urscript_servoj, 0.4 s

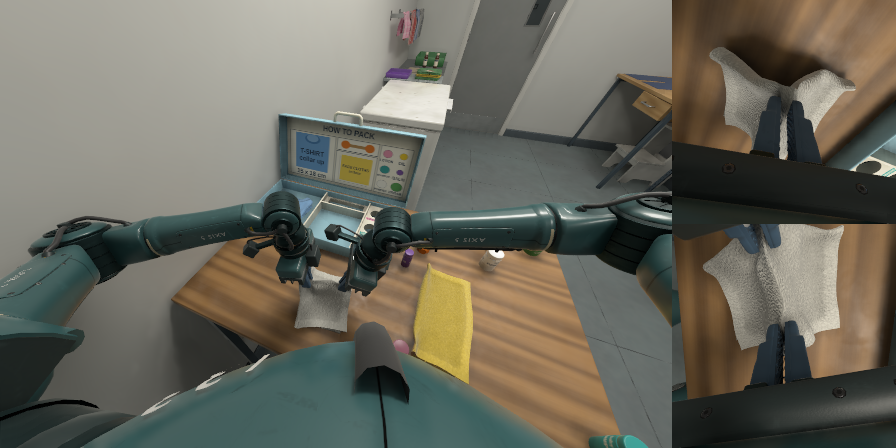R joints 83 23 -104 108 -100 55 -4, 378 30 90, 0 37 -93, 100 -1 0, 4. L joints 60 42 -75 117 -111 88 161, 378 119 90, 0 -11 -99, 100 -1 0, 8. Torso joints 425. Base. Head 8 45. Camera 110 11 555, 70 10 -71, 14 -99 0
servoj([1.4471, 0.4084, -1.8132, 1.8773, -1.7455, 0.9564, -0.0627]) # right
rq_move(245) # right
servoj([1.0403, 0.7253, -1.3105, 2.0385, -1.9325, 1.5416, 2.8107]) # left
rq_move(236) # left
set_torso([0.425])
set_base([0.000, 0.000, 0.0000])
set_head([0.1402, 0.7847])

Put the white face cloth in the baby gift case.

servoj([1.4571, 0.4110, -1.8049, 1.8849, -1.7349, 0.9659, -0.0613]) # right
rq_move(255) # right
servoj([1.0499, 0.7253, -1.3020, 2.0446, -1.9191, 1.5548, 2.8145]) # left
rq_move(242) # left
set_base([0.000, 0.000, 0.0005])
set_head([0.1424, 0.7846])
